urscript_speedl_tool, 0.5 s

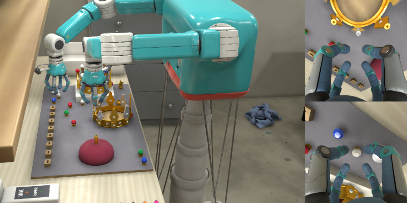R -381 764 1594, 1 100 -1, 7 1 100, 39, tips 0 -26 123, 27 0 123, 0 26 123, -26 0 123. L -186 681 1341, 0 100 0, 98 0 22, 33, tips 0 24 123, 24 0 123, 0 -23 123, -24 0 123. Base. Camera 819, 2 45 89, 100 -5 0

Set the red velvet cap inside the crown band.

speedl(in_tool([0.000, 0.000, 0.000, 0.00, 0.00, 0.00]), a=5) # right
rq_move(176) # right
set_thumb([0.000, 0.000, 0.000]) # right
set_index([0.000, 0.000, 0.000]) # right
set_middle([0.000, 0.000, 0.000]) # right
set_ring([0.000, 0.000, 0.000]) # right
speedl(in_tool([-0.238, -0.016, 0.001, 0.00, 0.01, -0.13]), a=5) # left
rq_move(187) # left
set_thumb([0.000, 0.000, 0.000]) # left
set_index([0.000, 0.000, 0.000]) # left
set_middle([0.000, 0.000, 0.000]) # left
set_ring([0.000, 0.000, 0.000]) # left
set_base([0.000, 0.000, 0.000])
